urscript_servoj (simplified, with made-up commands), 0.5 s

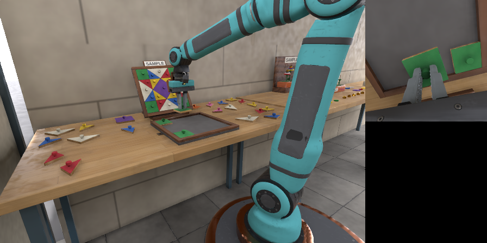R joints -5 -12 120 1 73 18, 514 44 87, 0 1 -100, 23 97 1, 15. Camera -183 603 286, 75 -60 -29, -63 -77 -4
servoj([-0.0912, -0.2180, 2.0877, 0.0104, 1.2672, 0.3224])
rq_move(220)

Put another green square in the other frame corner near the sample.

servoj([0.1317, -0.1959, 2.1172, 0.0026, 1.2181, 0.1888])
rq_move(227)
